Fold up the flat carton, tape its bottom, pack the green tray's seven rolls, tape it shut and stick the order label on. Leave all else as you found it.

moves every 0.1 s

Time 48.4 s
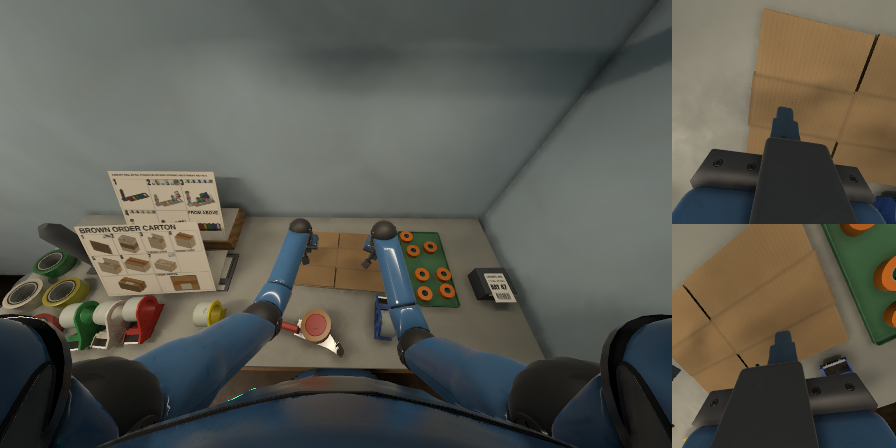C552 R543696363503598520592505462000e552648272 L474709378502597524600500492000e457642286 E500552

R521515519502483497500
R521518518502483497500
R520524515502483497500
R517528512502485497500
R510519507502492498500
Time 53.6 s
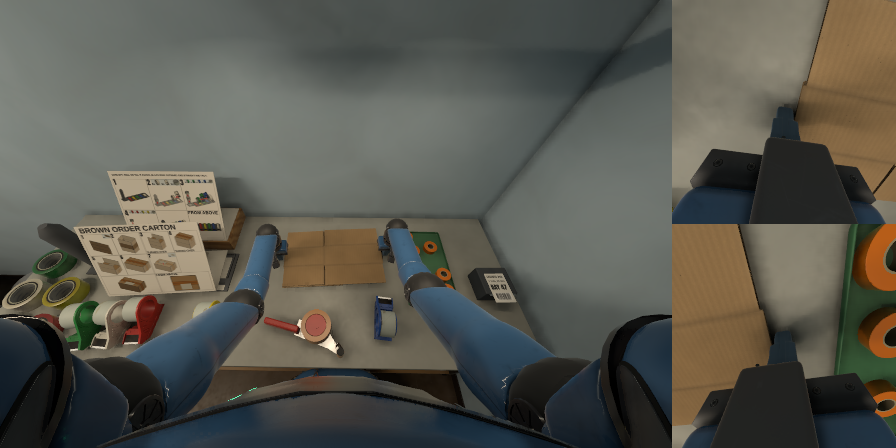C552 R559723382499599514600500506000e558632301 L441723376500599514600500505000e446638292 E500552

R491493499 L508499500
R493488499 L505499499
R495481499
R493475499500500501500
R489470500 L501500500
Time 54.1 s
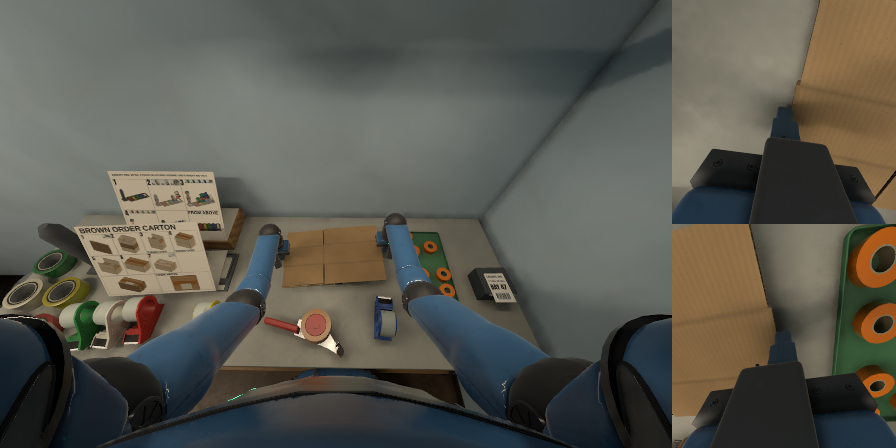C552 R556713382500599514600499505000e556636297 L442723376499599514600501505000e446638293 E500552

R484467499 L502499500
R479466499 L503495500
R476468498 L504489500
R475470498 L505478500500500497500
R473474497 L508469501500500494500
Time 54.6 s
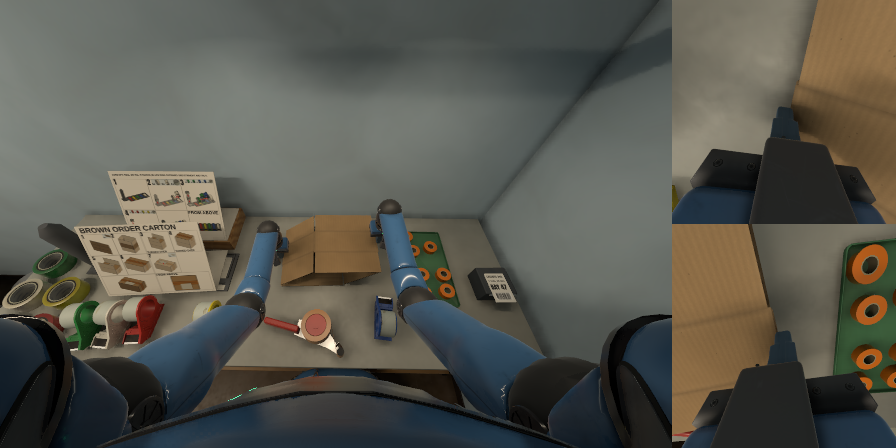C552 R546695382500599514600499505000e553638294 L442716376500599514600499505000e447640291 E500552

R471479497 L512465501501500490500
R471484498500499503500 L515465501501500485500
R470489498499499506500 L519466502501500482500
R470492497498499509500 L522468502501500481500
R469496497498499513500 L525470503501500480500
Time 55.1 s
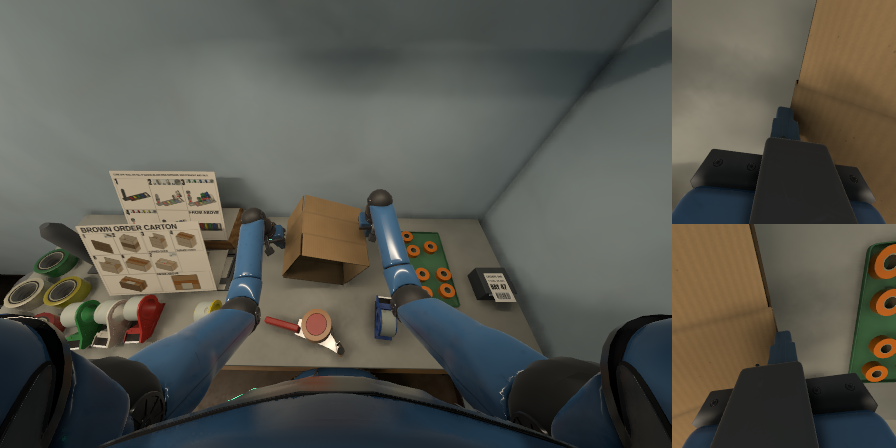C552 R533684382492599515600507505000e550637296 L449697377527595516596472505000e444641290 E500552

R469499498498499515500 L528471503501500479500
R470502498498500514500 L531473503501501480500
R470503498498499511500 L533475503501501480500
R471505498498499507500 L535477503500500480500
R474507498 L534480503500500482500
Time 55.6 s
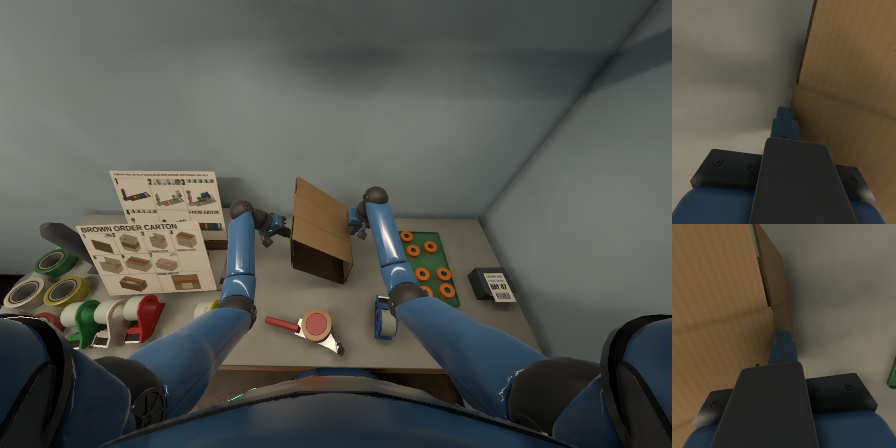C552 R517680382474595514596526505000e548636297 L462680378558580518580441504000e442640290 E500552

R485508498 L524490502500501488500
R495509499
hold
R503510499 L505508501500500501500
R512511500 L495518501499500508500
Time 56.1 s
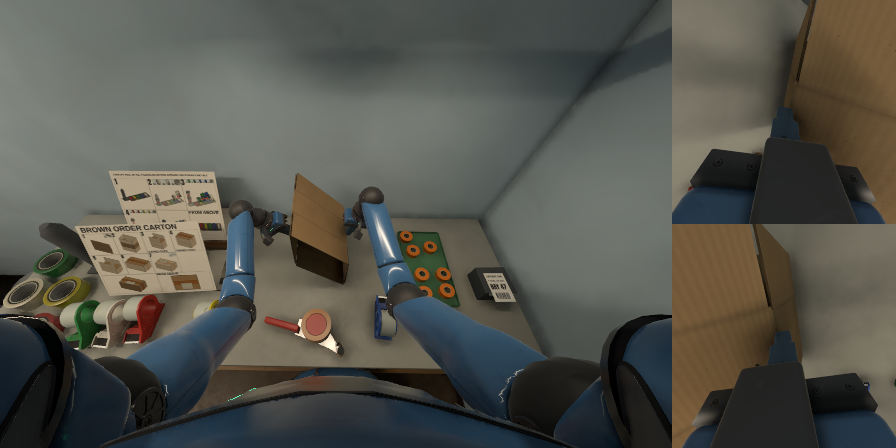C552 R515680381473595514596527505000e547636296 L464678378562576518577437503000e442640290 E500552

R523513501499499498500 L483529500499500515500
R528515501499499495500 L480535500499500518500
R529517501499500492500 L481537500498500519500
R527518501500500489500 L484538500498500518500
R524519501500500486500 L486539500499500516500
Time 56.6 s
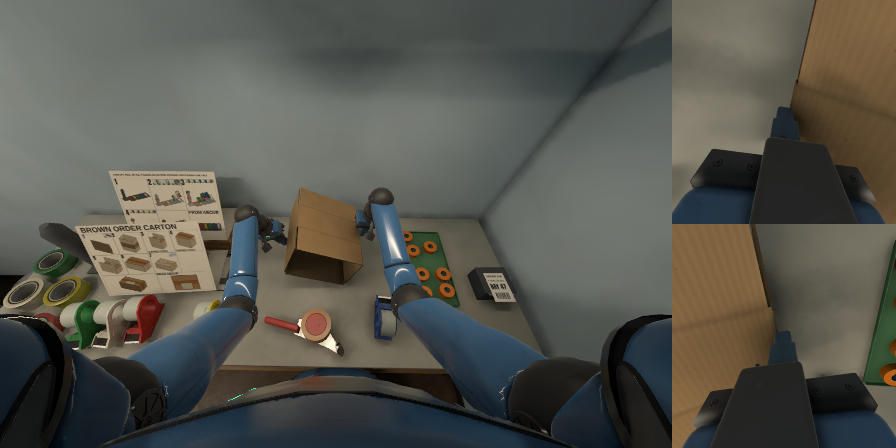C552 R530683382486598515599514505000e550637296 L450694378534593516594465504000e442641290 E500552

R517516501499499489500 L488542500499500511500
R510513500499499493500 L489544500499500506500
R504511500 L492543500
L494539501
R497507499499500502500 L496533501500500498500
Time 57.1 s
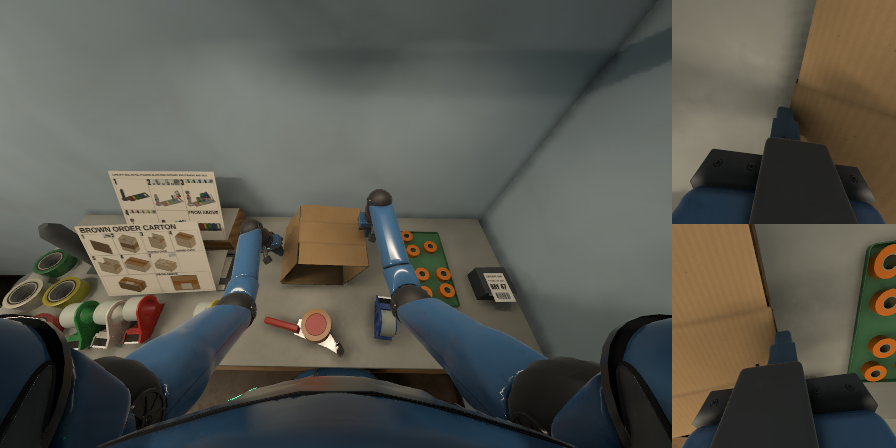C552 R534685382494599515600505506000e549637295 L443715377526595515596473504000e441639291 E500552

R496506499499500503500 L497527501500500497500
R503506500499500501500 L496518500
R511508500500500499500 L494510500500500501500
R517509501502499498500 L491503499502501503500
R520509501505498498500 L490497498506502503500
